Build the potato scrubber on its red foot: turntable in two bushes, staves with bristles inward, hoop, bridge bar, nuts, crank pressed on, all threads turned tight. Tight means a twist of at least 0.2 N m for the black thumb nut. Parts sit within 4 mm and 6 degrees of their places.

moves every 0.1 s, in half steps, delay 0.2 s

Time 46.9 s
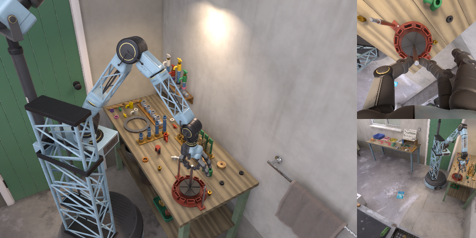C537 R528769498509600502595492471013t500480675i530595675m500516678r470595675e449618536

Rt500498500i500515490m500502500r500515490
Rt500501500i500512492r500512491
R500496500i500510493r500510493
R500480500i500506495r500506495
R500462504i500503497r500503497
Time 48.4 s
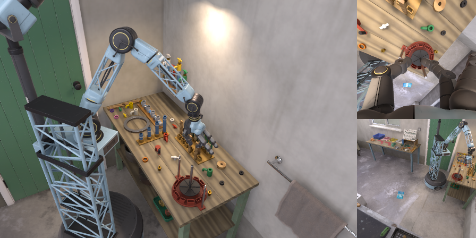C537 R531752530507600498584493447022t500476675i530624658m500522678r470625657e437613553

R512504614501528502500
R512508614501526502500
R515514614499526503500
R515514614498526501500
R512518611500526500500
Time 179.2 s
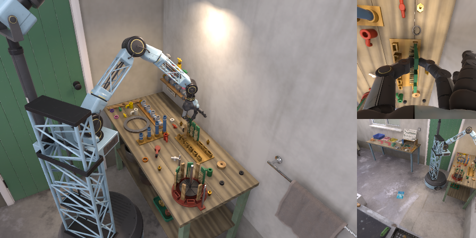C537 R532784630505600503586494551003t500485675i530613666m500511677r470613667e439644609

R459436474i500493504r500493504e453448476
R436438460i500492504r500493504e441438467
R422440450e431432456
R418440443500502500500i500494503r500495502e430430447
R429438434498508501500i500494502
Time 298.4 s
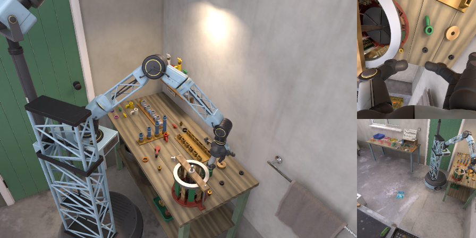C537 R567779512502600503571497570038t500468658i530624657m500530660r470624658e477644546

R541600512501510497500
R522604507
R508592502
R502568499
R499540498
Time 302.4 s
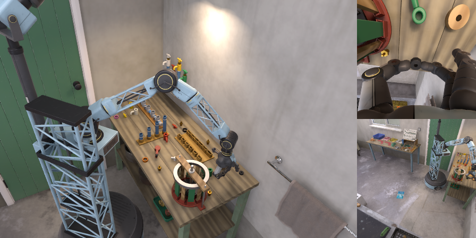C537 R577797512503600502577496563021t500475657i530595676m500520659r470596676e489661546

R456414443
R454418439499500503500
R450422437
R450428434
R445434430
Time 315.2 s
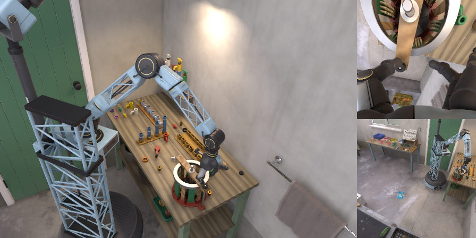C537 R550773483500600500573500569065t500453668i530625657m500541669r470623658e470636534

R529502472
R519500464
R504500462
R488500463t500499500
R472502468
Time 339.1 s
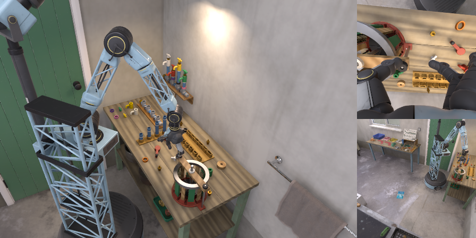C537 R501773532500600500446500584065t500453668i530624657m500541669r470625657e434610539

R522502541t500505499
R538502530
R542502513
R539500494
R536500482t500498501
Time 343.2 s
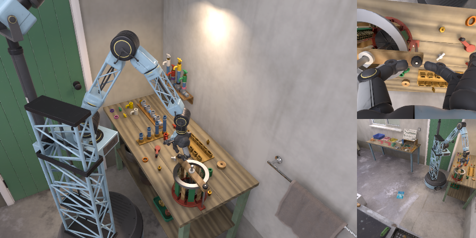C537 R511775526500600500446500584037t500467659i530625656m500527659r470625657e441614537

R500506500r500503498
R500504500t500503499
Rt500503500
R500500500t500504499i500499501m500496498r500501499
Rt500509497i500496504m500488495r500494505
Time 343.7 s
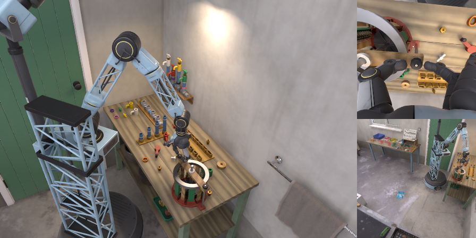C537 R511777526500600500446500584038t500466658i530625657m500528660r470623658e443615537

R500500500t500502500i500499500m500498500r500501499
Rt500504501i500501499m500498502
Rt500505501m500503502
Rt500509500
Rt500501499i500499501m500496499r500500501
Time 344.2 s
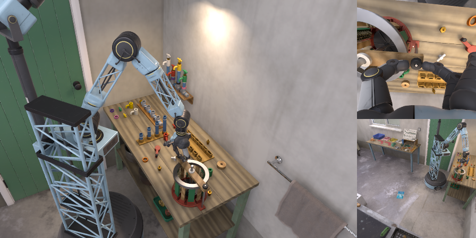C537 R511777526500600500446500584027t500472658i530624657m500523659r470624658e443615537

Rt500506496i500495504m500485494r500494505
Rt500510493i500493506m500476488r500493506
Rt500511493i500493506r500490509
Rt500512493i500492506m500478488r500493505
Rt500514492i500492506m500475486r500495504
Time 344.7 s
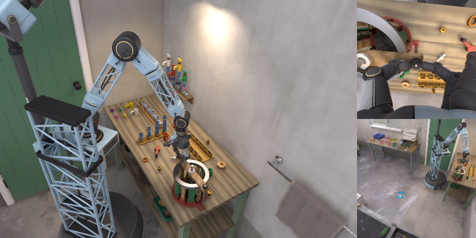C537 R511777526500600500446500584021t500476657i530620661m500520659r470616664e443615537

Ri500492506m500475485r500494504
Rt500517491i500492505m500472484r500493504
Ri500492505r500496503
Ri500493504r500496503
Ri500492504r500496502
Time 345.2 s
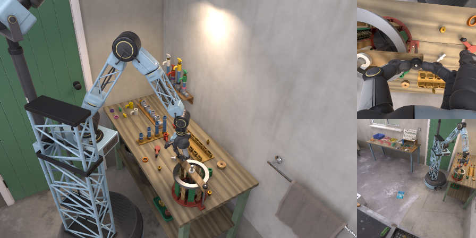C537 R511777526500600500446500584021t500477657i530608670m500521659r470606671e443615537

Rr500501499
Ri500494503r500503498
R502502499500504500500i500494502r500499500
R502502499500508500500
R500502500500516500500
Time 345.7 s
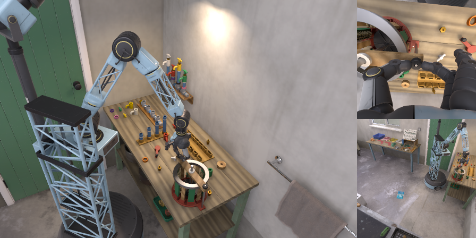C537 R511777526500600500446500584020t500477657i530598675m500521659r470606671e443615537

R500502500500526500500r500496502
R500502500500532500500r500495502
R502502499500534500500
R502502499500534500500r500496502
R502502499500534500500
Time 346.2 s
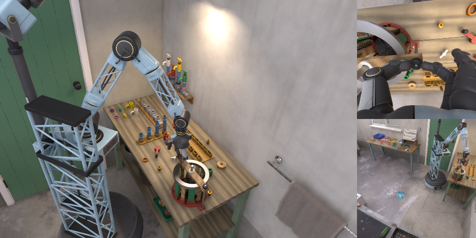C537 R511777526500600500463500593020t500477657i530594676m500521659r470598675e443615539

R500502500500534500500
R502502499500534500500
R502502499500534500500
R502502499500534500500
R500502500500534500500
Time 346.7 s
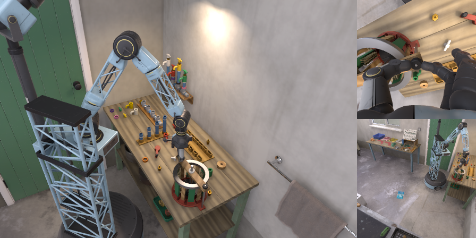C537 R511777526500600500491500600020t500477657i530594676m500521659r470596676e443615542

R500502500500534500500
R500502500501536502500
R502502499501536502500
R502502499500534500500
R500502500500534500500
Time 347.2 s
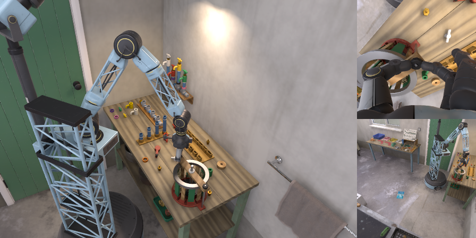C537 R511777526500600500520500598020t500477657i530594676m500520659r470596676e443616545

R500502500500534500500
R502502499500534500500
R500502500500528500500
R500502500500520500500
R500502500500514500500
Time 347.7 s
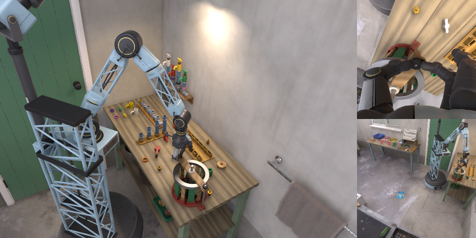C537 R512777526500600500547500588020t500477657i530594676m500520659r470596676e444616548

R500502500500512500500e503504512
R500502500500512500500
R500500500500496500500
hold
hold
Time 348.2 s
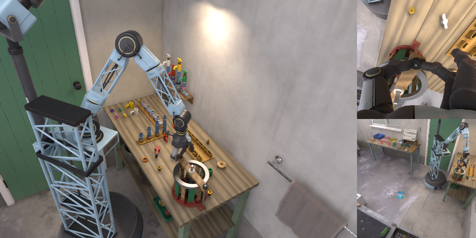C537 R512777527500600500556500583020t500477658i530594676m500520659r470596676e444617551

hold
hold
R500502500500508500500
R500502500500516500500
R500502500500520500500
R500504500500520500500
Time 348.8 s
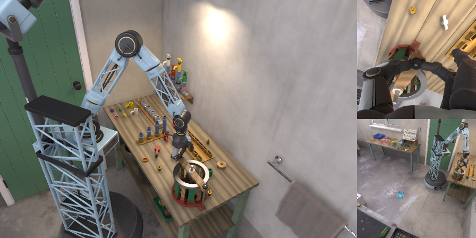C537 R512777526500600500554500584020t500477658i530594676m500520659r470596676e444617551

R500502500500514500500
hold
hold
R500502500500510500500
R500502500501518502500
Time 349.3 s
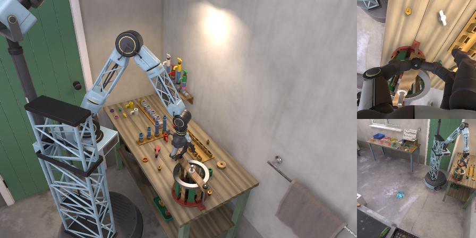C537 R512777527500600500564500577020t500477658i530594676m500520659r470596676e444617552

R502502499501524502500
R502502499500522500500
R500502500500516500500
hold
hold
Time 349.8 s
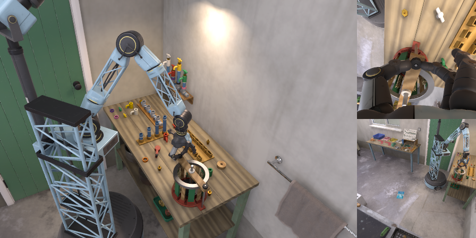C537 R512777526500600500573500568019t500477658i530594676m500520659r470596676e444618554

R500502500500510500500
R500502500500518500500
R500502500500524500500
R500502500500524500500
hold
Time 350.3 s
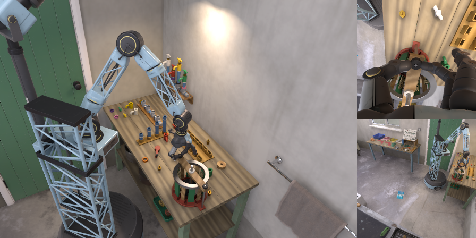C537 R512777527500600500578500563019t500477657i530594676m500519659r470596676e444618554

R500502500500508500500t500516491m500473482r500499500
hold
hold
R500502500500500500500t500512494m500478488
R500500500500498500500t500504498m500492496
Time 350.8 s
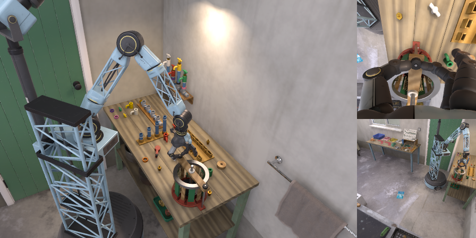C537 R512777527500600500584500555019t500477657i530594676m500519659r470595676e444618556

Rt500499500m500499500
Rm500501500
Rt500499500
Rt500499500m500501500
Rt500497500i500504498m500503500r500504498
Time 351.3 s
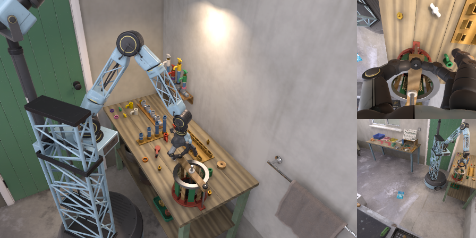C537 R512777526500600500583500556022t500475658i530594676m500521660r470595676e444618555

Rt500493500i500512494m500508500r500513494
Rt500491500i500516491m500510500r500520489
Rt500495500i500520488m500506500r500518489
Rr500516488
R500496500i500510493
R501480497i500508494r500508494
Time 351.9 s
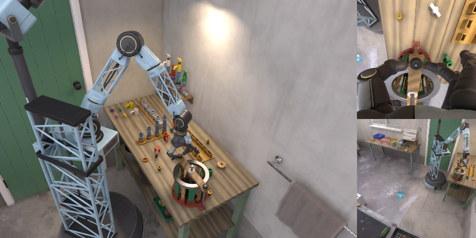C537 R512777526500600500583500556039t500468657i530613666m500530660r470614666e445618556

R503464493t500501501m500499500r500504496
R511456481i500505496r500502498
R523458461r500502498
R539458439r500503497
R547456422500498500500r500505496
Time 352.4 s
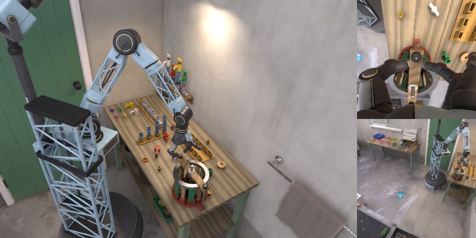C537 R513770524500600500583500556038t500468658i530623658m500529660r470621660e441616555

R552456414
R554462410r500503497
R556472409
R556486406
R556502406
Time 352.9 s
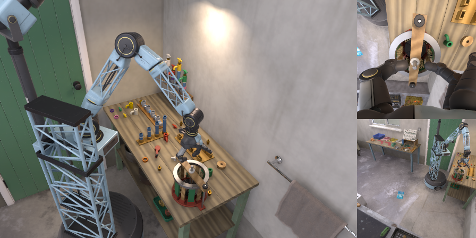C537 R525760504500600500583500556037t500468658i530624657m500529660r470625657e445617547

R556514406
R557524408
R554528415
R543528430
R531528449
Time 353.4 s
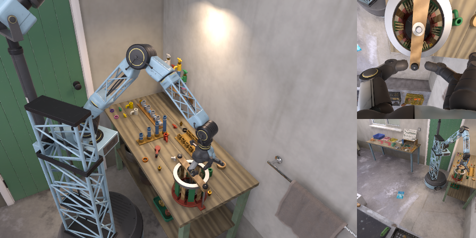C537 R540762481499600500583501556037t500468658i530624657m500529660r470625657e460626537

R516530473
R506530491
R500520500
R498508501
hold
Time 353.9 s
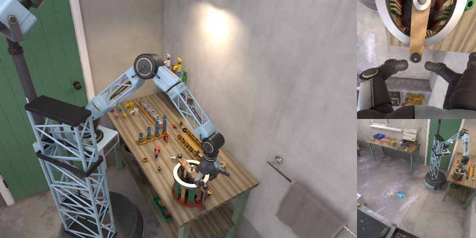C537 R545769472499600500583500556037t500468658i530624657m500529660r470625657e469635530

hold
hold
R498514501t500502500m500498501e508508505
R500528500t500503499i500499501m500496499r500499501e514514503
R500538500t500501500i500501500m500499500r500500501e516516499
R499532498t500503499i500499501m500495498r500498502e512512497
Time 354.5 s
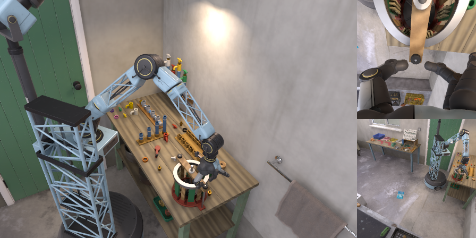C537 R545772472500600500583500556036t500469658i530624657m500528660r470625657e470635530

R497520499t500508497i500494505m500487495r500495505
R500508500t500502500i500499500m500498501r500500499
Rt500504501i500504496m500502502r500502498
Rt500502499i500506495m500496499r500502498
Rt500509496i500502498m500484492r500495505
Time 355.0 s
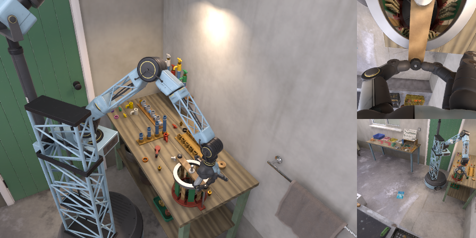C537 R545777472500600500583500556025t500474657i530618663m500522658r470622660e473638530

Rt500514492i500497502m500474485r500493506
Rt500514492i500492506r500492506
Rt500517492i500492506m500474486r500492506
Ri500492506r500492506
Ri500492505r500492505
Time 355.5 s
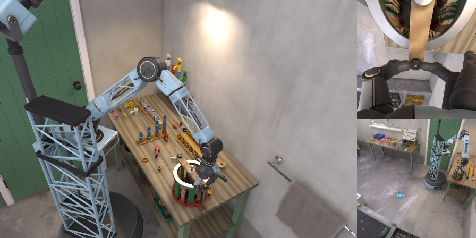C537 R545777472500600500583500556021t500475657i530616664m500520658r470616664e473638530

Rt500517491i500492505m500474485r500492505
R500502500500504500500i500492505r500492505
R500502500500508500500i500492504r500492505
R500502500502516499500
R500502500502526499500
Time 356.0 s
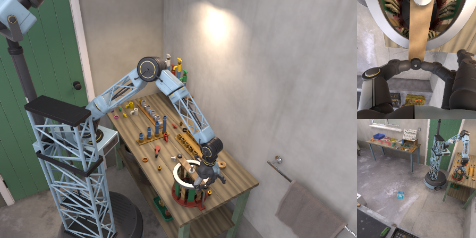C537 R545777472500600500584500555021t500475657i530604672m500520659r470604672e473638530

R500502500500532500500i500495502r500499500
R500502500500534500500
R500502500500536500500r500499500
R500502500500536500500r500497501
R500502500500536500500
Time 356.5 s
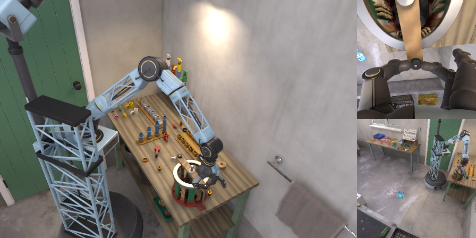C537 R545777472500600500594500534021t500476657i530596676m500520659r470599675e473639532

R500502500500536500500r500496501
R498502501500536500500
R498502501500536500500
R498502501502536499500
R498502501502536499500e508512519
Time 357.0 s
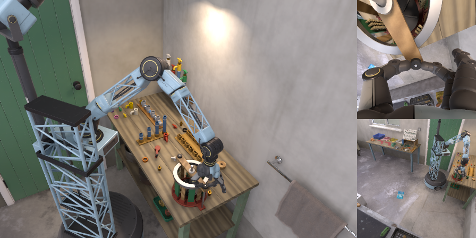C537 R545777472500600500600500505021t500476657i530595676m500520659r470594676e475641535

R498502501500530500500
R498502501500522500500
R498502501500516500500
R498502501500514500500
R498502501500514500500
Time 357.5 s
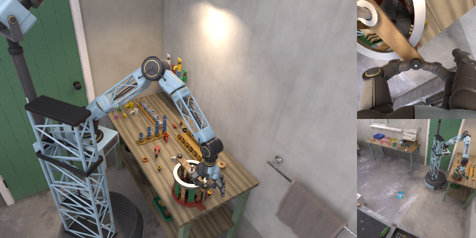C537 R545777471500600500598500480020t500476657i530595676m500520659r470594676e476643539

R500500500500496500500
R500500500500492500500
hold
hold
hold
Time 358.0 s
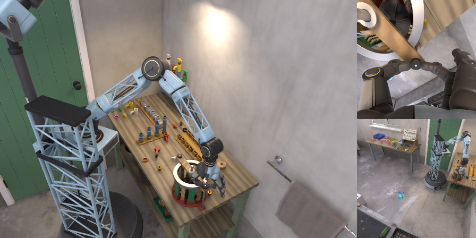C537 R545777471500600500598500479020t500476658i530595676m500520659r470594676e476643539

R498502501500508500500
R498502501500516500500
R497502502500520500500
R497502502500520500500
R498502501500514500500
hold
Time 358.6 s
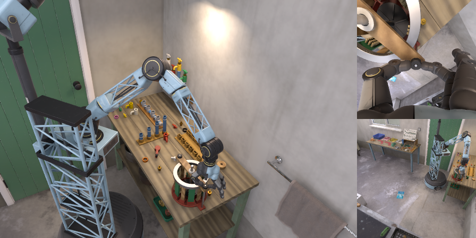C537 R545777471500600500595500470020t500476657i530595676m500520659r470594676e477644540

hold
R497502499500510500500
R497502499500518500500
R497502499500524500500
R497502499500526500500
